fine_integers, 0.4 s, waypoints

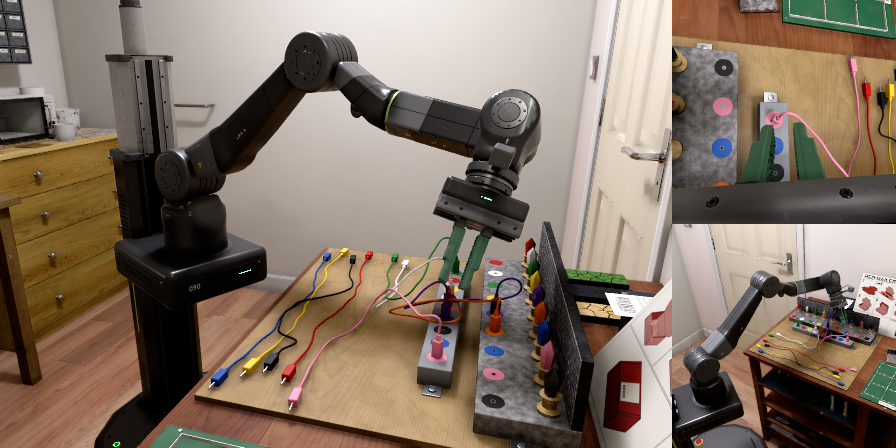R 778 -10 142, 4 -55 -83, -80 -52 30, 17. Camera 1119 -547 407, -69 66 -30, 69 73 0
77750,-967,14154,23391,-11588,3993,1655

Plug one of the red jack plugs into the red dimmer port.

77725,-1041,14163,25456,-2250,1166,1655
